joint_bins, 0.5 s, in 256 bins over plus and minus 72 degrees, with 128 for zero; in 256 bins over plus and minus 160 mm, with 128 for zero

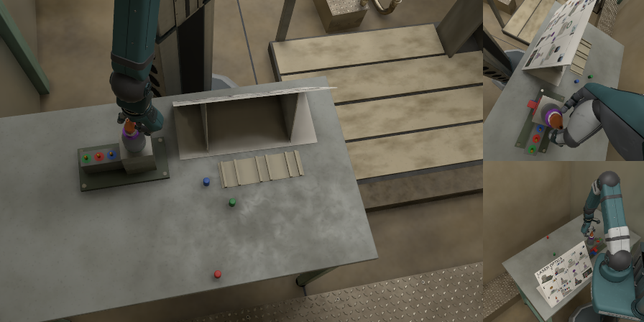R joints 69 43 110 27 -101, 183 -428 245, -51 -32 -80, 68 41 -60, 25, tips 15 19 124, 15 74 125, 6 44 74. Torso joints 921. Base. Camera 647 -678 1296, -18 32 -93, 75 65 8

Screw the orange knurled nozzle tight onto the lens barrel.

131 122 142 119 32 65 128 128 128 128 128 128 128 128 128 128 128 128 128
